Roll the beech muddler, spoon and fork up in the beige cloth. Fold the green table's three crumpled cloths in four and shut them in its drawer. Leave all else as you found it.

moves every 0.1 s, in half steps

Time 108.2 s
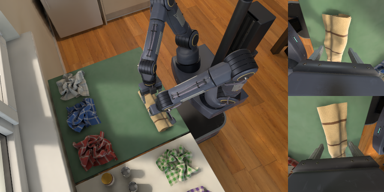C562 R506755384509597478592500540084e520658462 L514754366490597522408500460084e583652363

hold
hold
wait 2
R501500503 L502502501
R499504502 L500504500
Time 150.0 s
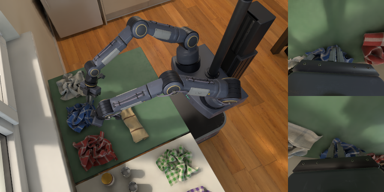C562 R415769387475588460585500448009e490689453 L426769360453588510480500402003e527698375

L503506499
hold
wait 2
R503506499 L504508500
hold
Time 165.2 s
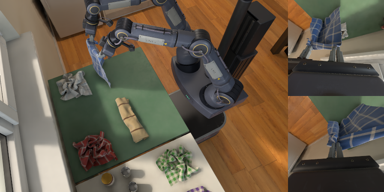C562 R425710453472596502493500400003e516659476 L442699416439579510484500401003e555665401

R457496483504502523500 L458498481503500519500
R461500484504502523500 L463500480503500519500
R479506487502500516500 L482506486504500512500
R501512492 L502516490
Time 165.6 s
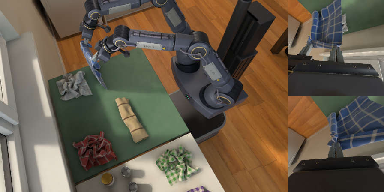C562 R418711450459591503492500400003e516660474 L436700412432572511484500401003e554666399

R523528492501500503500 L525532493500500500500
R536542491 L538546492499500497500e532480507
R541544491 L546546493498500495500e532480507
R542538493 L547542496499500493500
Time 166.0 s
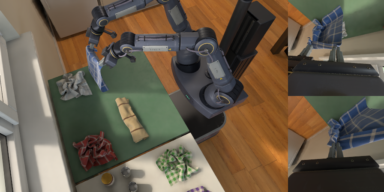C562 R425720449459591503492500400003e521657476 L443709411434574511484500401003e560661400

R542532498501500498500 L546534497499500493500
R544528498499498497500 L548532498499500493500
R546524499499498497500 L552528500497498492500
R548524500500498496500 L553526502497500490500
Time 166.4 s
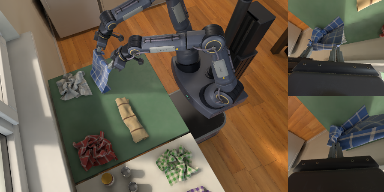C562 R434726448460592503493500400003e526655480 L453716412438578510484499401003e566658400

R549524503500496494500 L555526503499500491500
R546524504500496496500 L553526502499500491500
R548524504500496496500 L553526507499500493500
R545526506500496496500 L552526506499500493500
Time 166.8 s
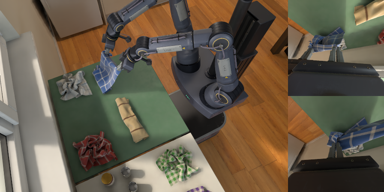C562 R444732450464593501496500400003e531653484 L464722413442581510484500401003e573655400

R543526505500496496500 L549530507499500493500
R542530504502496494500 L547532506499500493500
R541530506502496496500 L546534508498500495500
R540532508500496496500 L548536509498500495500
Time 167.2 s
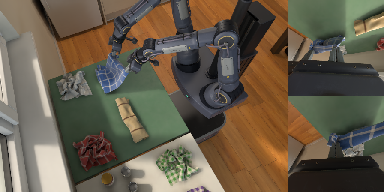C562 R451738451466594501499500400003e534652487 L473729415446584509484500401003e578653400

R538532507500496496500 L546536510
R536534506500496494500 L544538509500500496500
R536534506500496496500 L544538509500500496500e516498513
R537532509500496496500 L544538509
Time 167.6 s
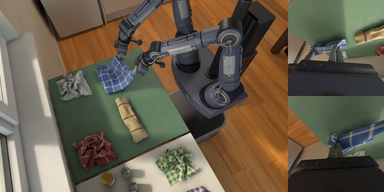C562 R460747453470595499503500400003e536652489 L483738418448585508484500401003e582652402

R537530511502494496500 L543536511499500497500
R535530510501494498500 L543536511500500496500
R535530510500494500500 L543538511500500496500
R536526513500494500500 L544538514499500497500
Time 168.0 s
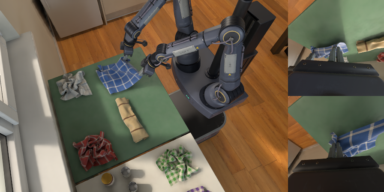C562 R467753455472596498507500400003e537652491 L491747421450586508484500401003e584652404

R536524513500494500500 L544536514499500497500
R536524513500492500500 L542536513500500496500
R538526513500492500500 L542538513500500496500
R536524513502494501500 L541536515499500497500
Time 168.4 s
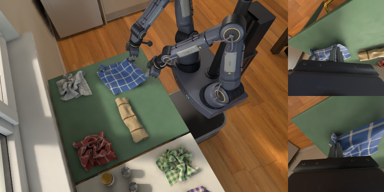C562 R474759459472596496513500401003e540652494 L500755424452588508484500401003e586653408

R534522512502496501500 L540536514
R530520510500496500500 L536536513
R526518511 L530534510
R520514508 L525528508
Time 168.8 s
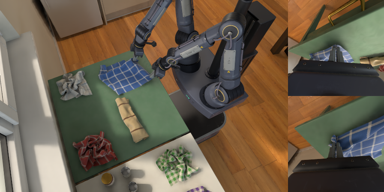C562 R480764461472596496515500401003e542652495 L506763427453588507484500401003e587654412

R516510504 L517518505
R508506501 L510510502
R504502502 L506504500501500498500
hold
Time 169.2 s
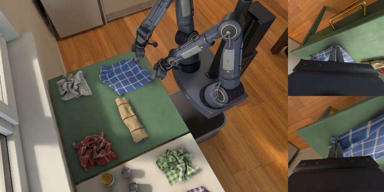C562 R481765462472596496515500401003e542652495 L508765428453588508484500401003e587655413

hold
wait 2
R503500499 L503500499
R503500499500498500500 L503502499
R503504499501494498500 L503504499
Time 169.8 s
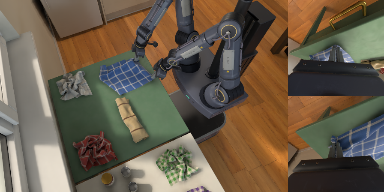C562 R482765462472596496515500401003e542652495 L508765428453588508484500401003e586655413

R501506498501492498500 L501504498
R501508498502490496500 L501506498
R503510499502490496500 L501508498
R503510499501490498500 L503508499
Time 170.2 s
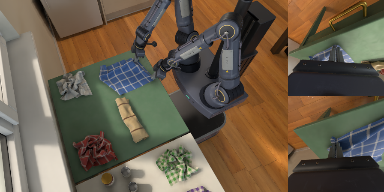C562 R482767461475597494523500403003e540652494 L508767428453588508484500401003e585655413

R503508497501492498500 L503506499
R503504499501494498500
L501502498
R503502499
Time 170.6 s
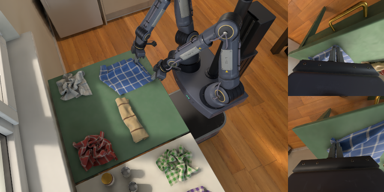C562 R482768461477597494527500404003e539652493 L508768428453588508484500401003e584655414

hold
hold
hold
R500500500 L503498499
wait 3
R501500498500500500506
hold
hold
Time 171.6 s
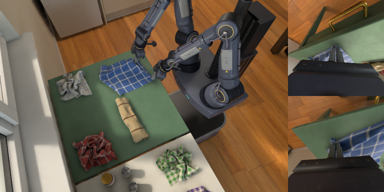C562 R482768461477597493527500404003e539652493 L508768428453588508484500401003e584655414

R502498501
R502498501
hold
R502500501502500501505
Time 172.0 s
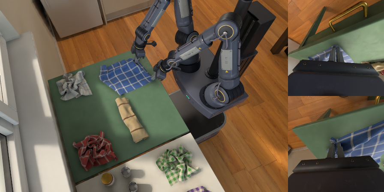C562 R482768461477597493527500404007e539652493 L508768428453588508484500401003e584655414

R501500503
R501500503500500500505
R500500504
R500500504500500500505
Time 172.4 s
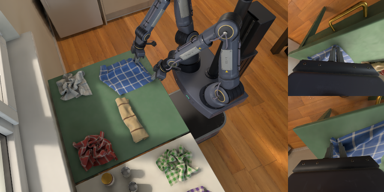C562 R482769462477597494527500404018e538652493 L508768428453588508484500401003e584655414

R500500504
R500502504500500500505
R500502504
R500500504500500500504
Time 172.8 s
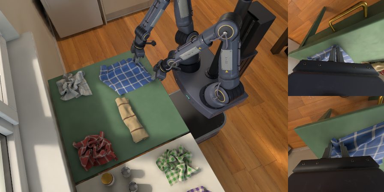C562 R481769463477597494527500404028e538652493 L508768428453588508484500401003e584655414

R500500504
R500500504500500500505
R500500504
R500500504499500502505
